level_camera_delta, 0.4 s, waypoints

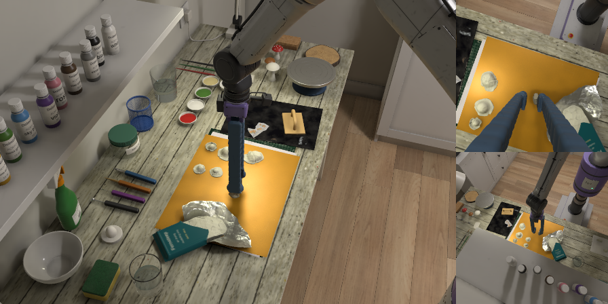R 15 1064 946, 0 100 0, -14 0 -99, 30. Camera 1131, -1 71 70, 100 1 0

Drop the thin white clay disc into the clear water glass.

R499501496500543500514
